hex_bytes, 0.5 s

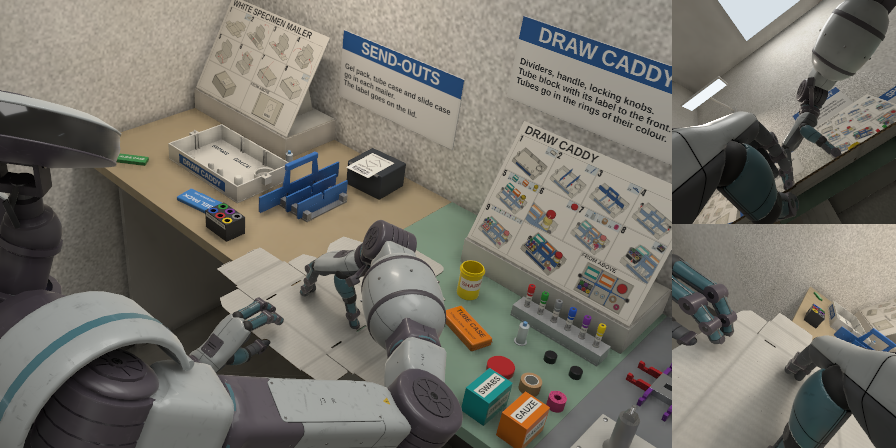R 63 1093 1301, -2 100 3, -72 -3 69, 119, tips 21 -14 151, 30 130 154, 6 130 155. L -63 1095 1211, 65 34 68, -24 94 -24, 33, tips 21 -31 153, 30 -85 154, 6 -85 154. Base. Camera 1963, 4 56 83, 100 -7 0

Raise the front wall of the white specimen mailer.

8008008008008008000008088108048008008008008008007F563D772800800800CC8800800800800800800800800800800800800
